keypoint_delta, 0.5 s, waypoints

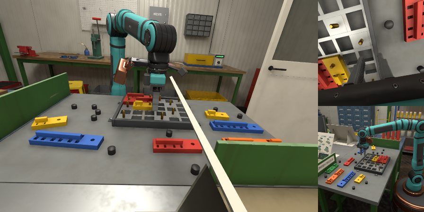R 1 215 504, -1 100 0, 5 0 -100, 29. Camera 303, 3 39 92, 100 -7 0

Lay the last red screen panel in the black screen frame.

R571522379501501499502501499
